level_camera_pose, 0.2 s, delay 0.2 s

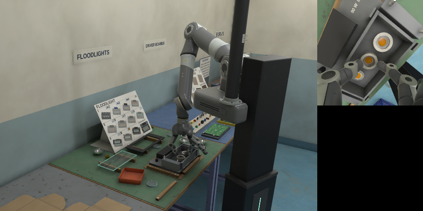R 156 757 1545, 3 100 1, 100 -3 1, 30, tips 0 -28 176, 30 125 157, 0 25 178, -30 124 157. Base. Camera 830, 1 31 95, 100 -4 0
R539689636503600501600497501030t500500500i500500500m500500500r500500500 B500500500

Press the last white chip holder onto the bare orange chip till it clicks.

R540680640503600501600497501034t500498500i500499500m500502500
